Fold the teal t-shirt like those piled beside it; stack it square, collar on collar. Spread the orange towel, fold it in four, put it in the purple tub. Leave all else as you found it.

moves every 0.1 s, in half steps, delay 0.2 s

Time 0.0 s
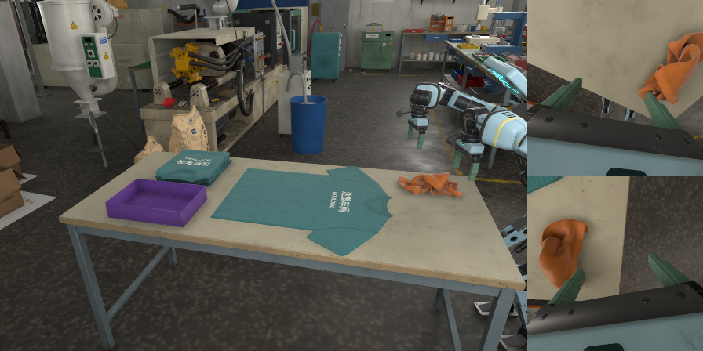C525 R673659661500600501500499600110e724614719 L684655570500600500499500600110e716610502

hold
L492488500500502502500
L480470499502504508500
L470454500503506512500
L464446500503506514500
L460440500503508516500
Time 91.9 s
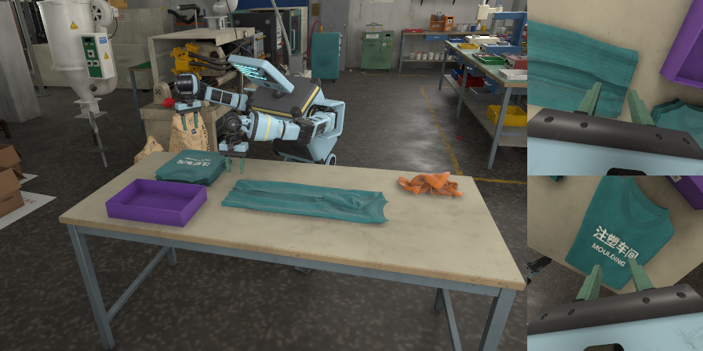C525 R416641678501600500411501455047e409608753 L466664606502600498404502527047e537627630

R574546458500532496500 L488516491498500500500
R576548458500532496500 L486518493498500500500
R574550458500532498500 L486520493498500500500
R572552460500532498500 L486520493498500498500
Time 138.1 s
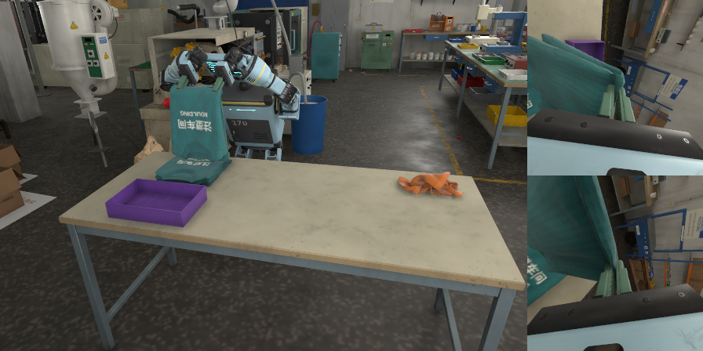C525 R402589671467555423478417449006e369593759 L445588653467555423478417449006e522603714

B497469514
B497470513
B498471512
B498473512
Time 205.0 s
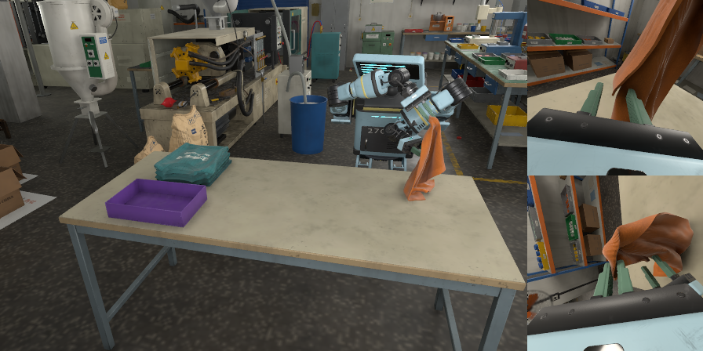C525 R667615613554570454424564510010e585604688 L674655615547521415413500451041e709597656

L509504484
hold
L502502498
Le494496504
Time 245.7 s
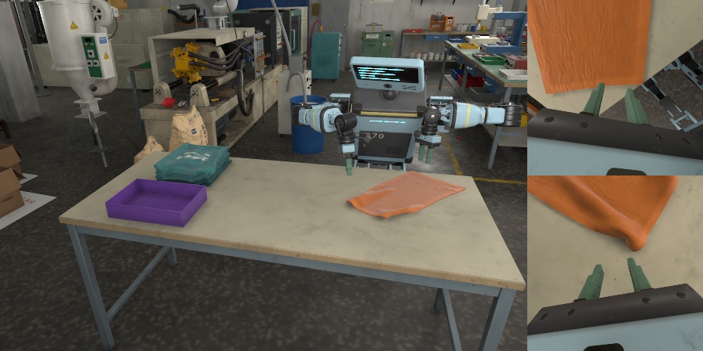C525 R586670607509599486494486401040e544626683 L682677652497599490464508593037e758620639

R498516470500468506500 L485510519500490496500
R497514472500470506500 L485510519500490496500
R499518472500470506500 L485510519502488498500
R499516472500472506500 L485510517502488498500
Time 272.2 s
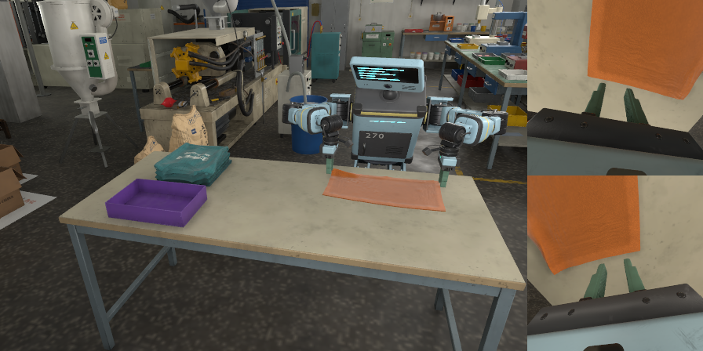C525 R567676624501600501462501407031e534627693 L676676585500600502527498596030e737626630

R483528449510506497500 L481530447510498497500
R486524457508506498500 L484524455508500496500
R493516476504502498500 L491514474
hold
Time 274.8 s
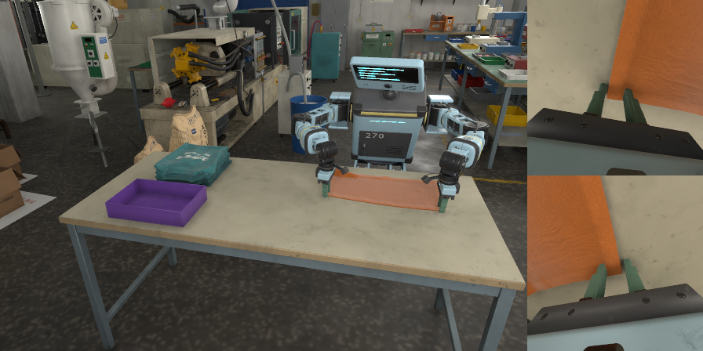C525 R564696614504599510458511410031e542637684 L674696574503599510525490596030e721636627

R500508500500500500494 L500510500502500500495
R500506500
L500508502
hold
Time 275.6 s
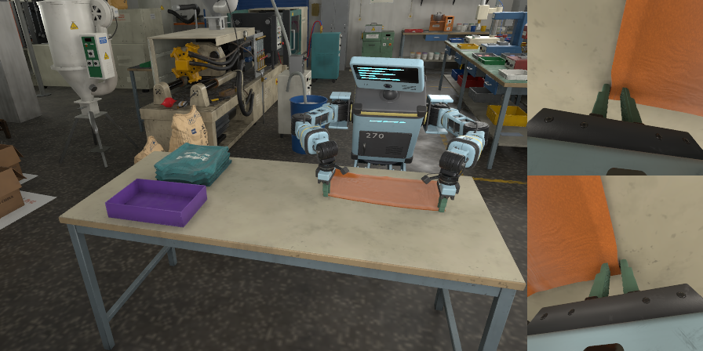C525 R564696614504599509458510410016e542637684 L674696574502600509525490596015e722636627

R500506498500500500492 L502508502502500500492
R500506498500500500492 L502508502500500500492
L502510502
hold
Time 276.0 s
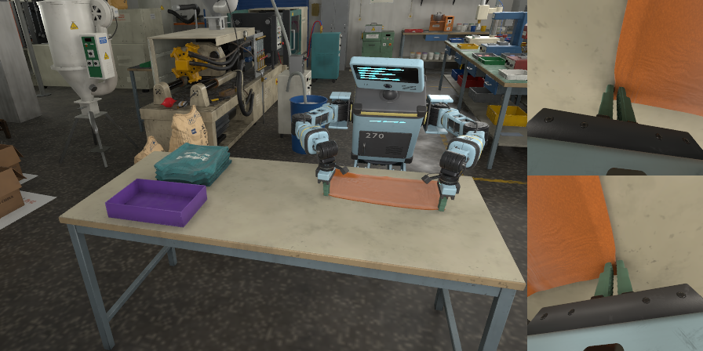C525 R564696614504599509457510410008e542637683 L673696574502600509525490596008e722636627

hold
R500508502 L502508502
hold
R500506502
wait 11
R502508502
hold
hold
L502508502
R500506502
hold
hold
hold
R502508502
hold
hold
hold
hold
R500506502
hold
hold
hold
R502508502
hold
hold
hold
hold
hold
R500506502
hold
hold
hold
R502508502
hold
hold
hold
hold
R500506502
hold
hold
R500504502500498500500 L502506502
R500502502 L502504502
R500498500500498502500 L502500502
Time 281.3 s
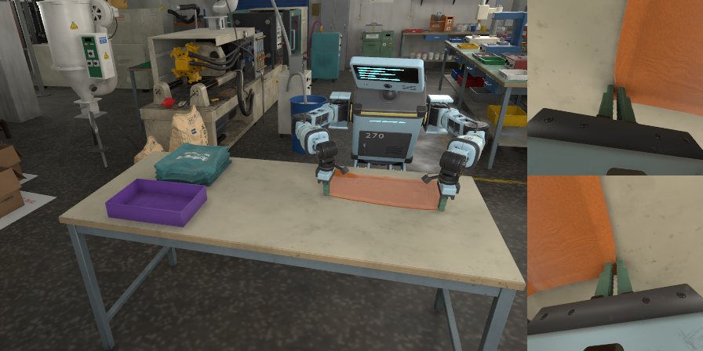C525 R564696614504599509458510410008e542637683 L673695574502600509525490596007e722636627

R500496500500496502500 L504498502500502498500
R500496500 L504498502
R498494500500496500495 L502496500
R500494498498496500500 L502496500
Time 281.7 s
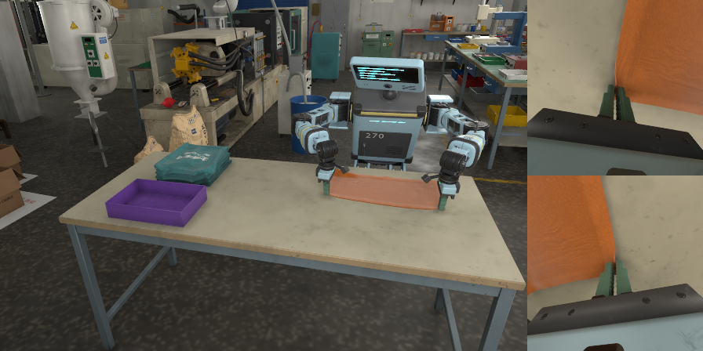C525 R564695614504600509460510409006e542637683 L674695574503600509526490596006e722636627

R498496496 L500496500500502500500
R498500498 L500498498500502500495
hold
hold
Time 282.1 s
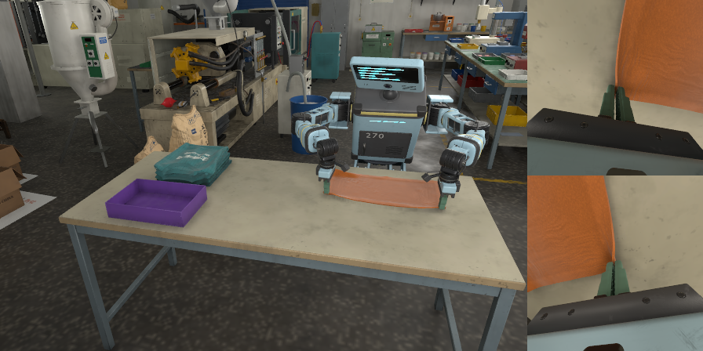C525 R564694614504600508461509408002e542636684 L674694574503599510527490596003e722635627

R500502498
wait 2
R498500494500498500500
R497500488500496502500 L498502496498500500500
R495502486498494502500 L498502494
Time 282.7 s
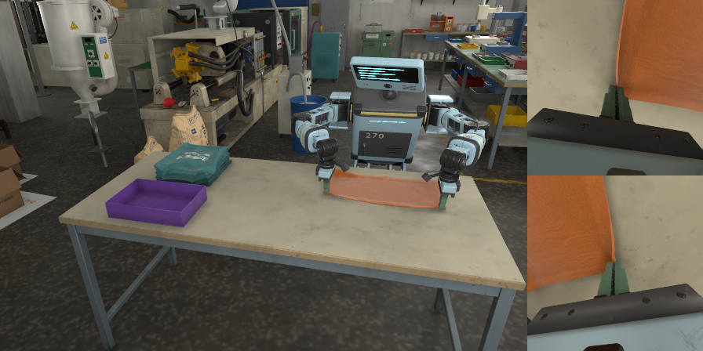C525 R564693613503600508462509408002e542636683 L674693574503599510527490596002e722635627

R493500484498494500500 L500502494
R493500484498494500500 L500502496
R495500482498494502500 L498502494
R495500482498494502500
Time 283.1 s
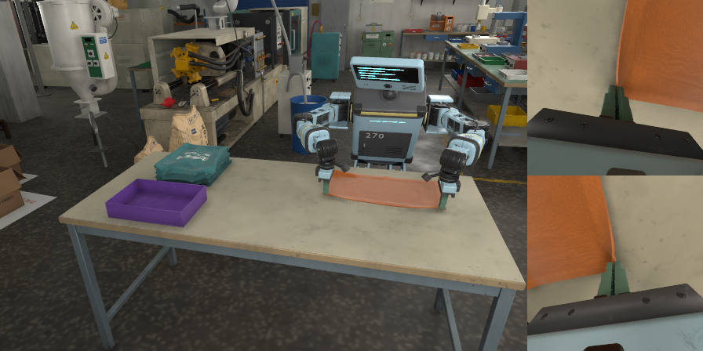C525 R562693610503600507465508407002e545636681 L674693573503600509527491596002e721635627

R493500482498494500500 L500500494498500500500
R493500484498494500500 L500500494
R493500484498494500500
R495500484498494502500 L500502496
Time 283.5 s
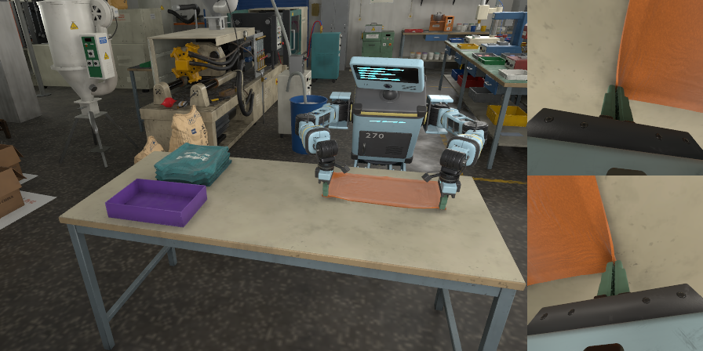C525 R561693606502600506469506405002e547636679 L674693572503600508527491596002e720635627

R497500488498496502500 L500502496
R496500494
R498500498500498500500 L500500498
hold
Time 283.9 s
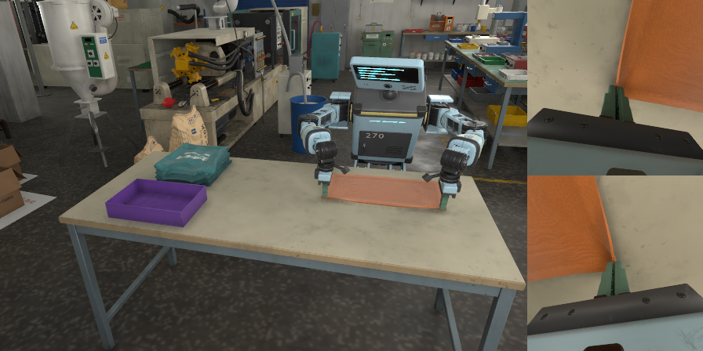C525 R560693604501600505472505404002e549637678 L674693572503600508527491596002e720635627

hold
R502488504498500500500 L502488504496500502500
R504474508496500502500 L504474508494500504500
R503468512494500502500 L505466512492500504500
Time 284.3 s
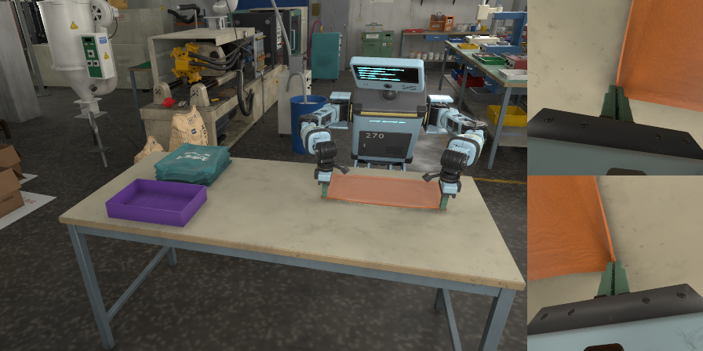C525 R560693604501600505473505404002e549636678 L674693572503600508527492596002e721635627

R503468514494500502500 L505468514492500504500
R505468516494500502500e477478521 L505470516492500504500
R507470518494500502500e477476523 L507468518492500502500
R507472522492500502500 L509470522492500502500
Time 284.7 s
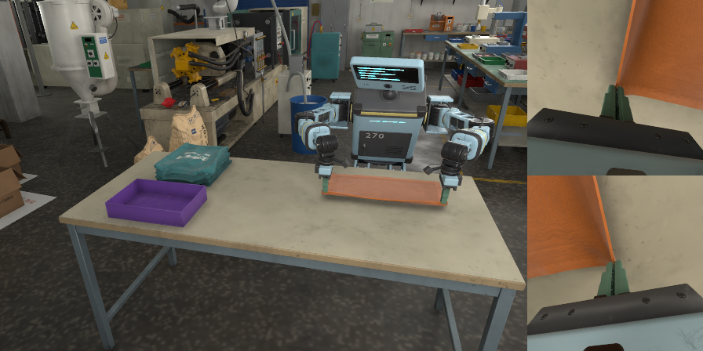C525 R561686606500600500473500404002e544632682 L675686575500600501527499596002e730631628

R507472524492500502500 L509472524490500503500
R509474528492500502500 L511474529490500503500e546480510
R512474533490500503500 L510472533490500503500
R512474537490500503500 L512474537490500503500
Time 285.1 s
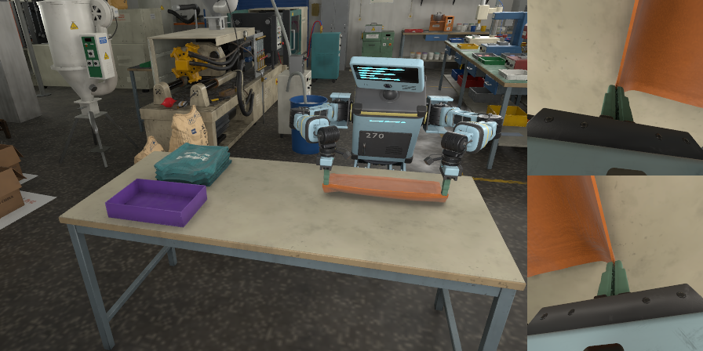C525 R563680611499600495472494404002e538629688 L676680580498600494527506596002e739627630

R512474539490500503500 L514476541490500503500
R514480541490500503500 L516482543490500503500
R514486543490498503500 L516486543490500503500
R514492543490498503500e476490539 L516490543492500502500
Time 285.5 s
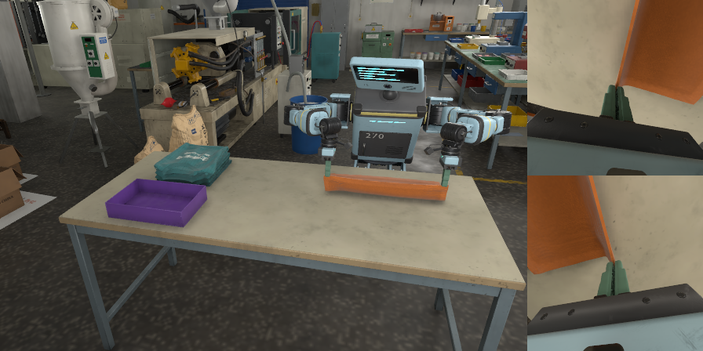C525 R565674620496599487473486405002e532627696 L679674588495599486527515595002e749625634

R514498543490500501500 L514496543492500502500
R516502545492500502500 L516502545490500501500
R516502545492500504500 L516504547490500503500e537498520
R516504545492500504500 L518504547492500504500e537494522
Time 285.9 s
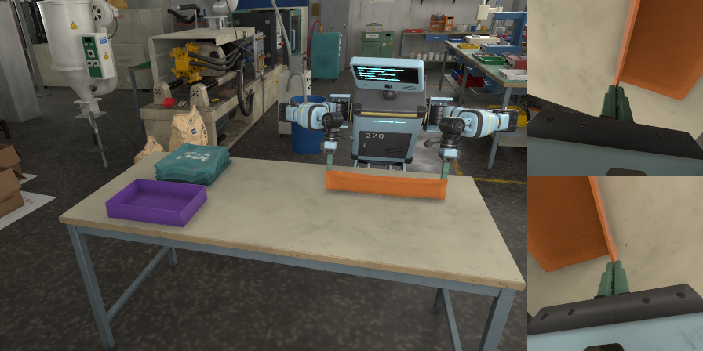C525 R569673629494598479473478406002e527626704 L682673598494598479526522594002e758624638

R516504545492500502500 L518504547492500502500
R514508545492500502500 L516508545492500502500
R514508541492500502500 L514508543494500502500
R514512541496500502500 L514512541
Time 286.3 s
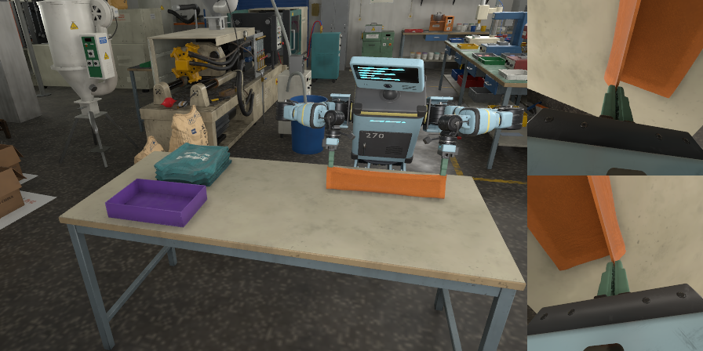C525 R572674639492596473474472408002e523627711 L686674608492596472526529592002e765624642

R512518541498500502500 L514518541498500500500
R512524539 L514524539
R512526537 L514526537
R512528535 L512528535498500500500
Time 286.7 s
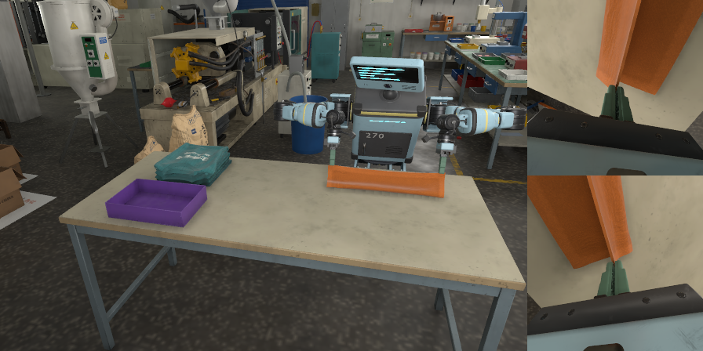C525 R575677648491595469474468409002e521629716 L689677617491595469526532591002e770626645

R510528531498500500500 L512528533
R511528529500500500500 L510528531500500500500
R509528526502500500500 L509526528502500500500
R507528524e498502508 L509526524504500500500
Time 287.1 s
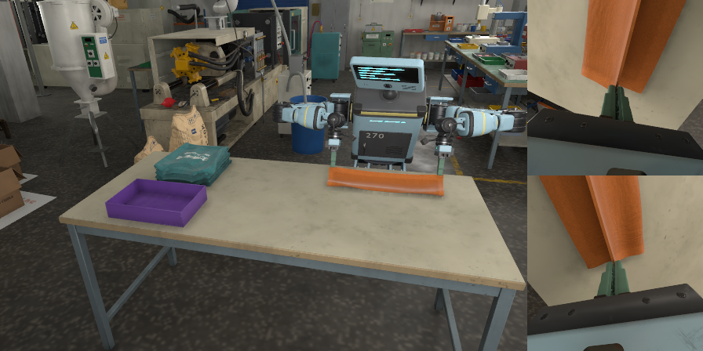C525 R578684656491595469474468409002e520632718 L691684625491595469526533591002e773630647

R507528522502500500500e498502506 L509528522
R507526520504500498500e500508502 L507528520502500498500
R507524518 L507526516502500498500e500504500
R503514510 L503514510e502500502
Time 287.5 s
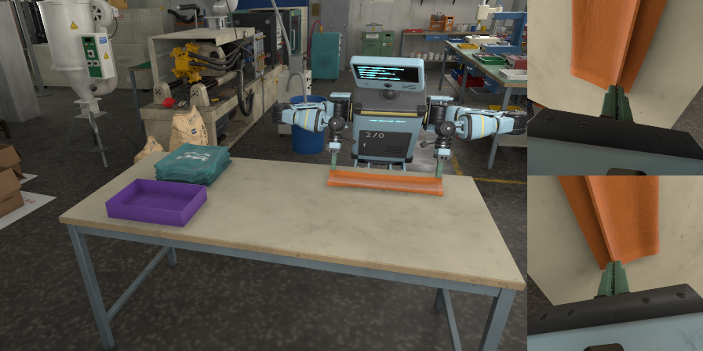C525 R579689661492595471474470408002e519633719 L693689630491595471526531592002e774632648

hold
hold
hold
hold
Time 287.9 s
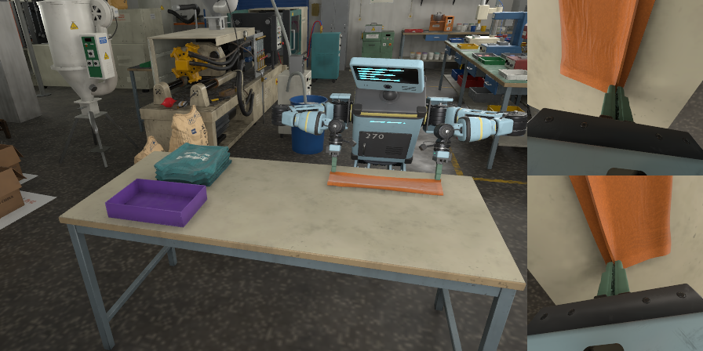C525 R580692663492596472474471408002e519635720 L693691632491595471526530592002e775632648

R502500504502500500500 L502500504502500498500
R502502508504500500500 L502502506504500498500
R502502508504500500500 L502502506504500498500
R502502508504500500500 L504502508506500498500
R502502506504500500500
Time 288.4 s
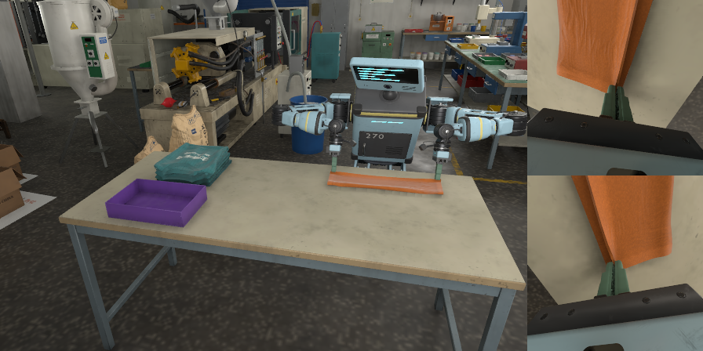C525 R580692664492596474474473407002e519635719 L694692633492596474526527593002e774632648

hold
hold
R500500500500500500510 L500500500500500498510
R500500500500500500507 L500500500500500498507
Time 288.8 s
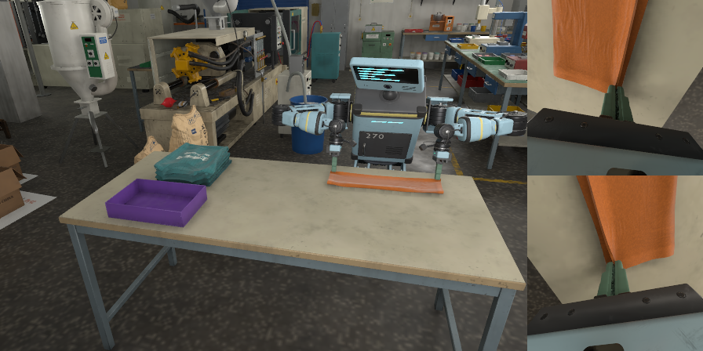C525 R581692665492597475474474407002e519634719 L694692634493597475526526593002e775632648

hold
hold
R500500500500500500510 L500500500500500500510
hold
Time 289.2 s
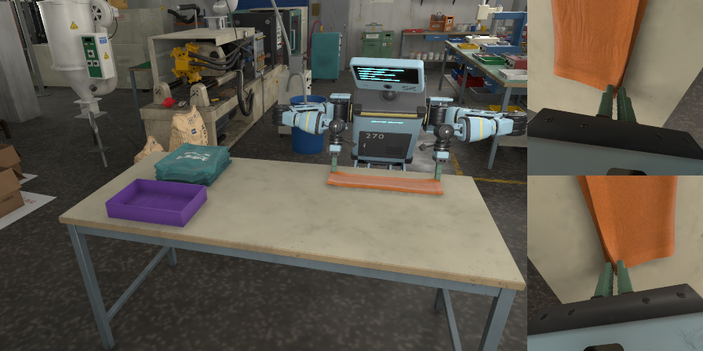C525 R581692665492597475474474407009e519635719 L694692634494597476526525593009e774632648

hold
hold
R500500500500500500510 L500500500500500500510
hold
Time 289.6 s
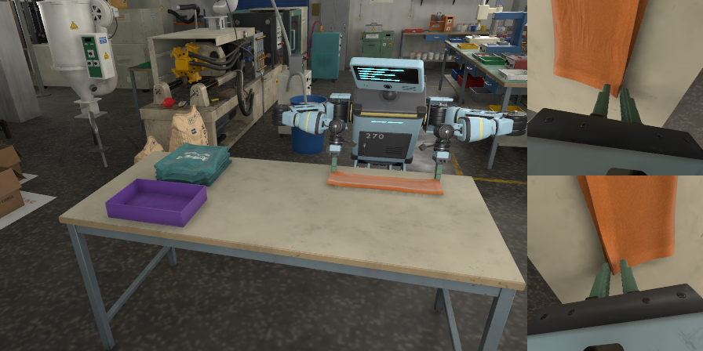C525 R581692665492597475474474407019e519635719 L694692634494597476526525593019e774632648

hold
hold
R502482504500502496505e502486506 L502486504502500502505e506484504
R502464508502502494500e497478512 L502470506504500504500e510478509
